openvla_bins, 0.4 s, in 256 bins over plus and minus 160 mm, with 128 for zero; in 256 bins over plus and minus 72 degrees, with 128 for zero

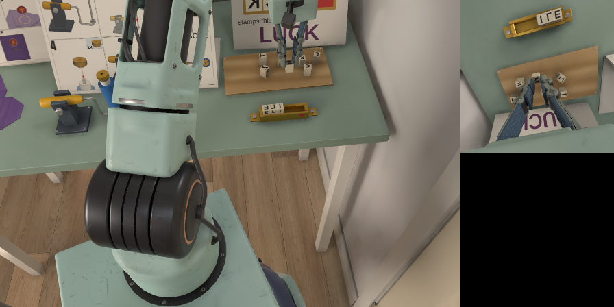R 142 -232 959, 8 56 82, -99 11 2, 17. Base. Camera 1560, -8 -57 -82

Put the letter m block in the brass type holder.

126 153 99 132 164 180 17 128 128 128
